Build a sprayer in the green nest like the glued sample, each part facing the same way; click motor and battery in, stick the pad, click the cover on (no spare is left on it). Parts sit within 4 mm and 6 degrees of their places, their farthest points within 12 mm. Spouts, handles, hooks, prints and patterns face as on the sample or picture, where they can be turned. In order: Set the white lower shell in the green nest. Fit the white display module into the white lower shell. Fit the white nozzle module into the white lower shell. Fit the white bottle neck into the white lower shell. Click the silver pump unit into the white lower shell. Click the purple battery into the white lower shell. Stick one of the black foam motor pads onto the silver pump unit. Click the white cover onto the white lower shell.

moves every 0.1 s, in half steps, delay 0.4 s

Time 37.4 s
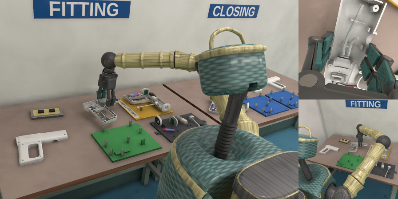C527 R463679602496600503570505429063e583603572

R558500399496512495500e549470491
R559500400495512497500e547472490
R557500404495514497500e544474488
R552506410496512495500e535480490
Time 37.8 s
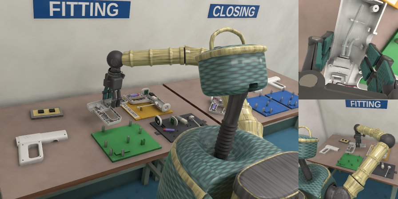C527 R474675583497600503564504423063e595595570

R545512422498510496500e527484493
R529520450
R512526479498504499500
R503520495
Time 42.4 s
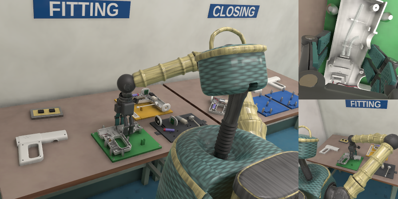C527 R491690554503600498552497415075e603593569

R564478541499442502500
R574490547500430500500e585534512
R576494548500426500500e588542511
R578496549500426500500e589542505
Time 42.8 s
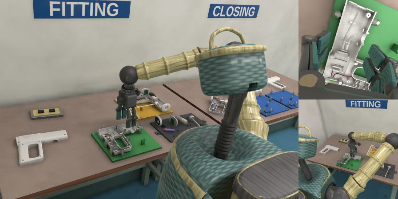C527 R495678556502600499564498423075e612591569

R580496550500426500500e590542501
R580496550500426500500e590542496
R576496548499428502500e580540493
R567496543500434500500e571536492
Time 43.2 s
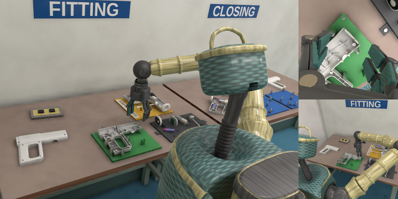C527 R511676566501600500593499464075e631599570

R556498535500444500500e558530492
R535506523500462500500
R516510512500478500500
R505508503501490498500
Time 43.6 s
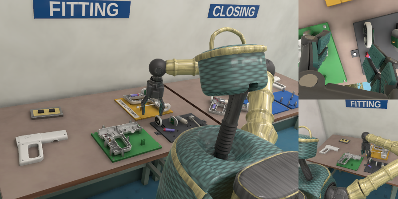C527 R529675578500600500597500524075e650608569

hold
hold
R498498499500500500500
hold
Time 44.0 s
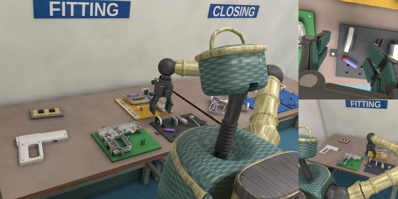C527 R535676582499600500591501542075e655611568

R498502499500500500460
R498512499500500500460
R500522500500500500460
R500532500500500500465
R501536498
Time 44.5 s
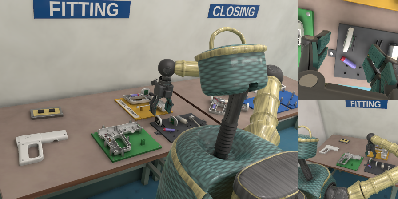C527 R535677581500600500590500543075e655611568

R501532498
R498522499e500514504
R498512499
hold
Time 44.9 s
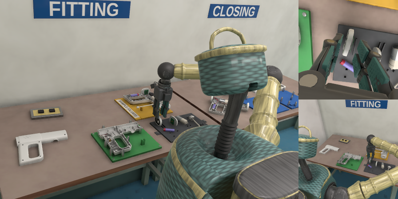C527 R535683582500600500590500543029e654613569

hold
hold
hold
R500500500500500500482
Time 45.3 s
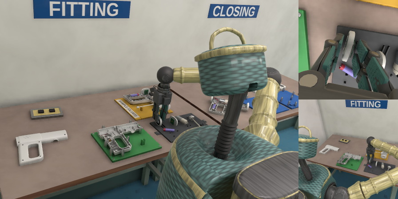C527 R535686581500600500590500543029e654615570

hold
hold
hold
hold
hold
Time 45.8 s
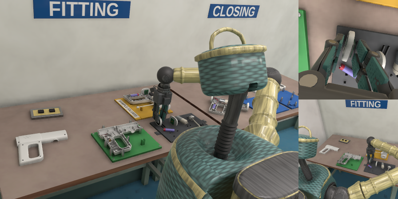C527 R535686582500600500590500543015e654615570

R499476497
R498450496
R489430491500498500500
R475426483e478472499
R449448468499498497500
R425474454500496500500
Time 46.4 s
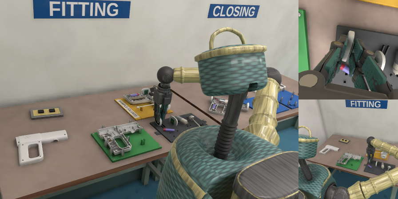C527 R535683582500600500590500543015e655613569

R408492443500494500500e411468514
R404496438e404474514
R404500438500496500500e403476511
R406500439499496502500e404478507
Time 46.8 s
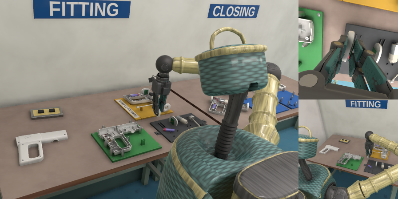C527 R527671577500600500590500544015e645606570

R406500439499494502500e401480503
R406500439e400480498
R406500439502496501500e397482494
R404500438502494501500e397486491
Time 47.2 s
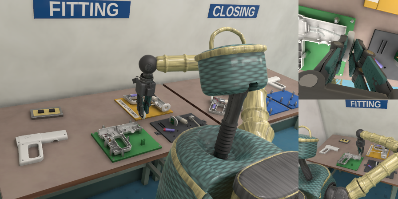C527 R504670562501600500588500548015e624600572

R404500438e397488487
R408502440499496502500e401492484
R419510449499496502500e414498485
R436520459499496502500e428504489
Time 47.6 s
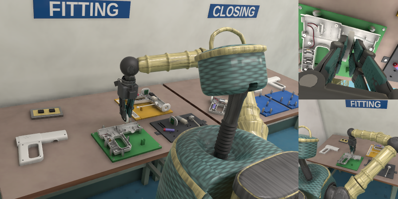C527 R484670549501600501586499551015e601596571

R461532475e455514497
R486536492
R500524500
hold
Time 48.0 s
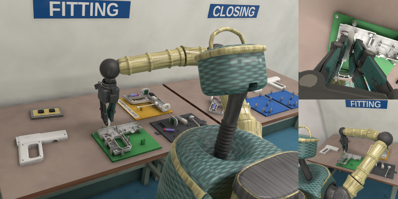C527 R466672537501600500584499554015e581595568

hold
hold
hold
R500502500
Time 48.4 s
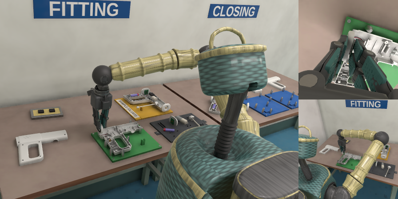C527 R465677536500600500584500554015e579597568

R501506498
R501510498
R501512498500498500500
R502512497
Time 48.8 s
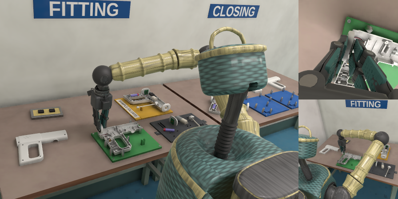C527 R465678536500600500584500554015e579597568

R502512497
R503510499
R502512501
R500512500
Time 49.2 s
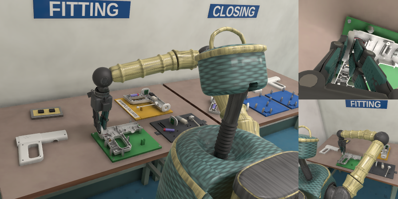C527 R465680536500600500584500555015e579598568

R500512500
R500510500
R498510499
R498510499e496510502
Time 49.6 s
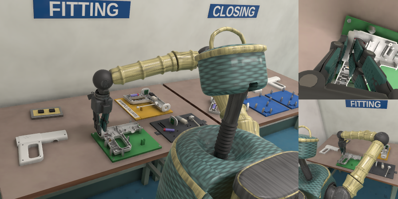C527 R465683536500600500584500555015e578599569

R498510499e498510503
R500510500e498508503
R500500500
hold
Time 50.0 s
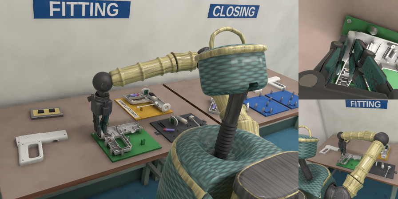C527 R465685536500600500584500555015e578600569

hold
hold
hold
hold
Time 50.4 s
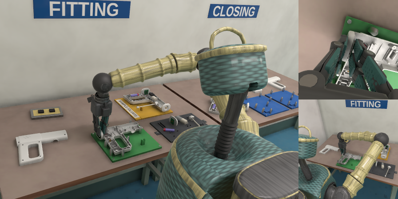C527 R465685536500600500584500555015e578601569

R501500498500500500510
R501500498500500500507
hold
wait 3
R500480500500500500512
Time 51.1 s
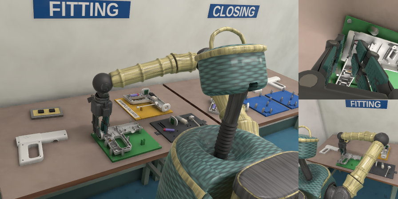C527 R465686536500600500584500555022e578601569

R507462504
R530458515
R557470530e567490508
R579482543500498500500e588502516
R591492550e599506516
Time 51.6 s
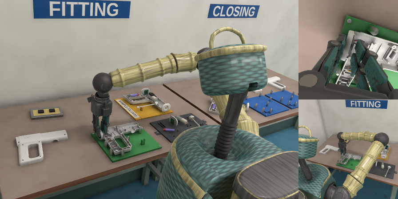C527 R465683536500600500584500555032e579598569

R594496549e603508513
R594496549501498498500e602512510
R595496552e603514506
R595496552e603518501
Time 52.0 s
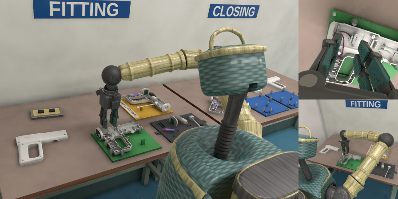C527 R481677545499600500583501555034e597598571

R594496549e603520497
R594496549501498498500e601520493
R594496549e600522491
R593496551e598526487
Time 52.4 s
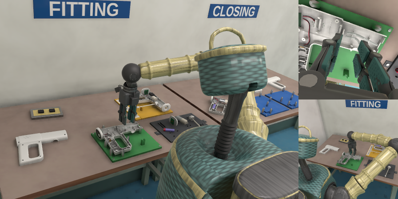C527 R499676554499600500583500556034e620601573

R593496551499498497500e595528483
R593496551e595528479
R593496551500498500500e593530475
R592496548e589534473
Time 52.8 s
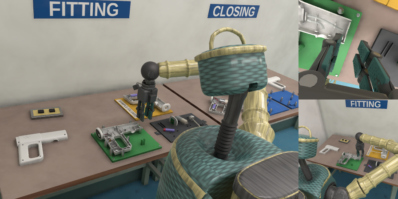C527 R519676565499600501582500557034e642606571

R587496545501498498500e578534473
R574500540
R549506528
R524508514
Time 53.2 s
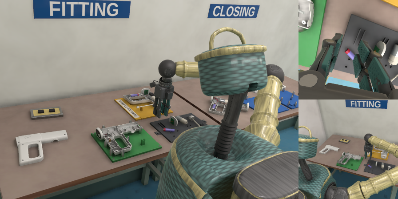C527 R540675576499600500581501558034e663613565

R507506504
R500502500
hold
hold
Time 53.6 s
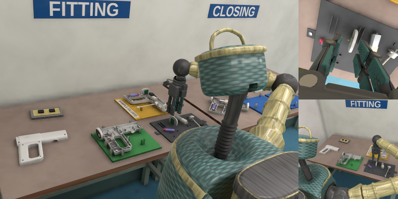C527 R554676584499600501581500559034e673618562

hold
hold
R498498499
hold
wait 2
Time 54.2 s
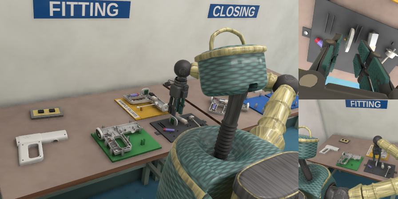C527 R554676584500600501581500559034e673618562

R498514499498500499493
R497530501
R497538501
R498536499
R500530500
R500522500
hold
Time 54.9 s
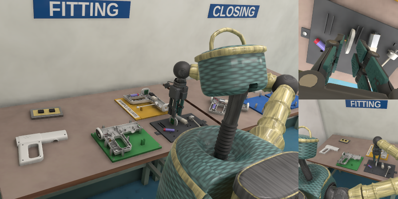C527 R554680584500600500581500559027e672619562

hold
R499498497
hold
R498500499500500500482
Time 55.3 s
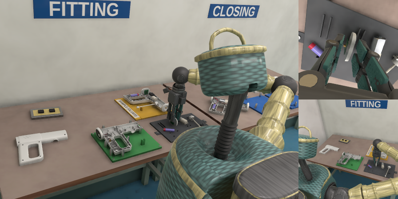C527 R554686585500600500581500559027e672621563

hold
hold
hold
hold
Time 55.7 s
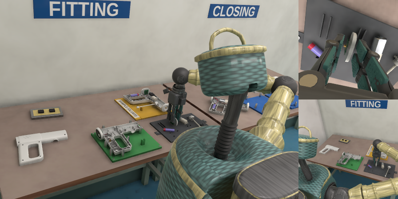C527 R554686584500600500581500559025e672621563

hold
R500480500e503500499
R498458499e501494498
R493438496e497484498
R484428491
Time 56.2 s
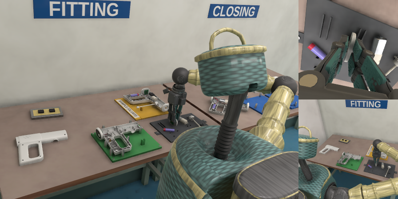C527 R554686584500600500581500559012e672621563

R463442484
R440462472500502500500
R419482465
R409494462500504500500e419464525
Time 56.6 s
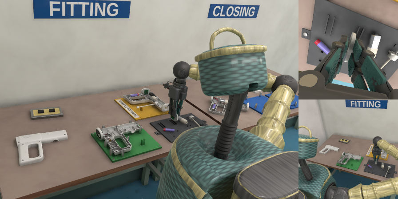C527 R552673583500600500581500559012e671618562

R408500459e413474526
R408502459
R408500459499502502500
R412504461499504502500e416476514
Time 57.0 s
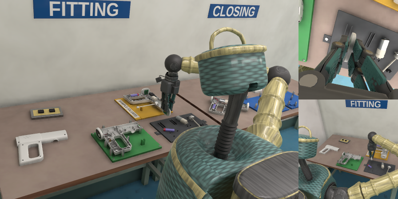C527 R537669577501600500582500557012e657609567

R428516468e430490513
R450528478502502501500e449500512
R475534488
R491534495
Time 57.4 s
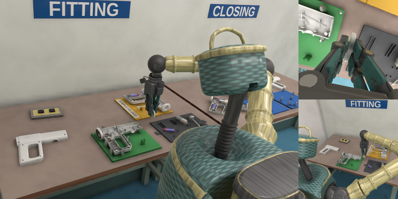C527 R517670568501600499583500556012e637603571

R500522500499500502500
hold
hold
hold
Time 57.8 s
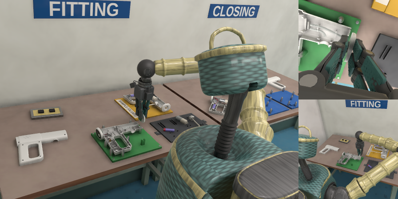C527 R510677565501600500584499555012e630603573

hold
R498504499
R498508499
R498512499
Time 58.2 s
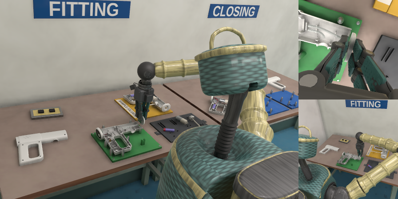C527 R510678565500600500584500555012e630604573

R498512499
R498510499
R498510499
R500510500
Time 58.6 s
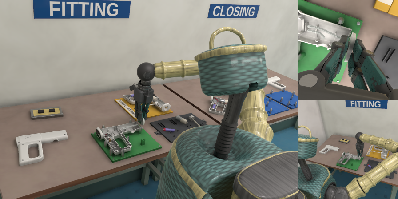C527 R510679565500600500584500555012e630604573

R500512500
R500510500
R500510500
R500510500
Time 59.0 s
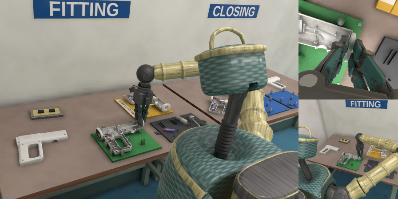C527 R510682565500600500584500555012e629605573

R500512500e498510503
R500510500e498510503
Re499506502
R500500500
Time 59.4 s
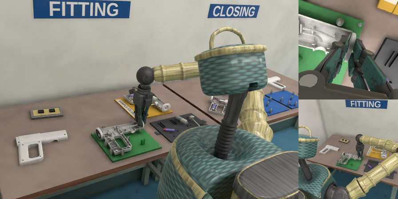C527 R510684565500600500584500555012e629606574

hold
hold
hold
R499500497
hold
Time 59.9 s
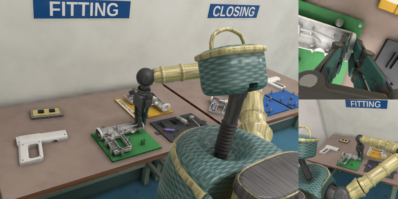C527 R510685565500600500584500555012e629607574

R498500499500500500510
R500500500500500500507
hold
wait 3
R501480498500502500515
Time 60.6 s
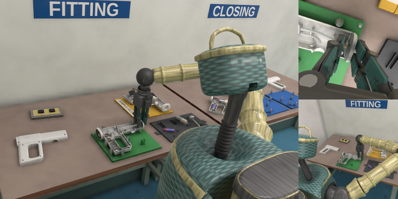C527 R510685565500600500584500555020e629607574

R508462502
R535460511
R565472523503502499500
R590486533502506501500e593518482
R600494534502506501500e606532480
